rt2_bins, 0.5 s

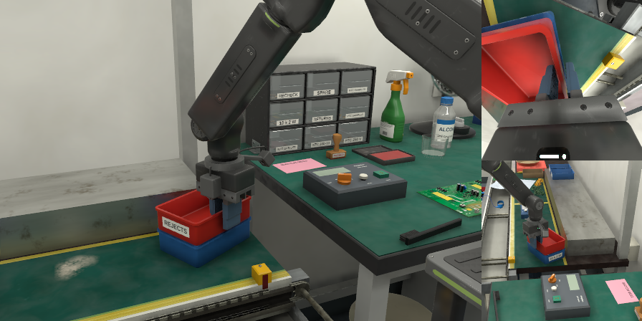R 429 224 30, -1 0 -100, -88 -47 1, 17. Camera -238 462 378, 88 -35 -32, -37 -93 0

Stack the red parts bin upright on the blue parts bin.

0 128 128 144 128 128 128 152
